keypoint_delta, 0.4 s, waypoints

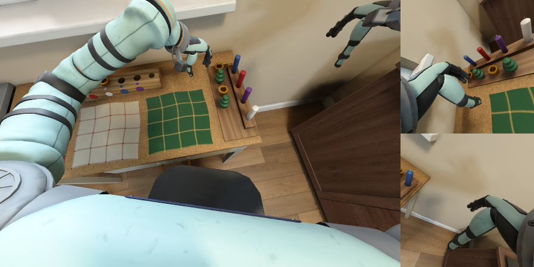R 330 275 315, 0 100 0, 12 0 99, 81, tips 13 -10 103, 18 89 104, 3 90 105. L -14 357 335, -1 100 0, -77 0 -64, 48, tips 13 -9 105, 17 -70 106, 3 -69 105. Base. Head 7 59. Camera 1259, -3 95 31, 100 3 0

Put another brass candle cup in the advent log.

R500500500501500500501500500 L569518496491501506513500491t500500500i500500500m500501500 B500500500
